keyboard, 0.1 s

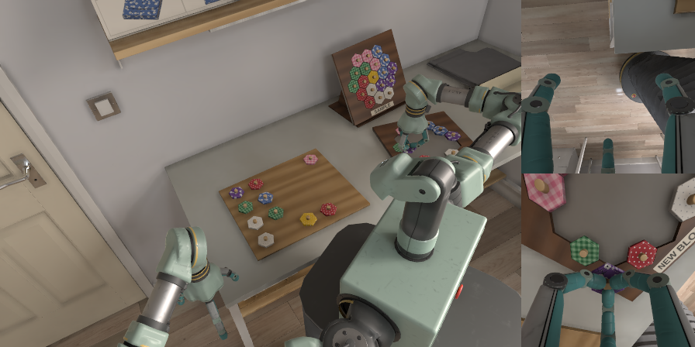R 405 920 999, 0 100 -1, 25 -1 -97, 8, tips 0 -12 131, 10 5 132, -11 6 132. L -228 822 410, 0 100 0, 62 0 79, 142, tips 0 82 147, 71 -41 147, -71 -41 147. Base. Camera 1781, -10 70 71, 99 14 0

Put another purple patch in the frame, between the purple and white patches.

R> d26 w6 e1 x8
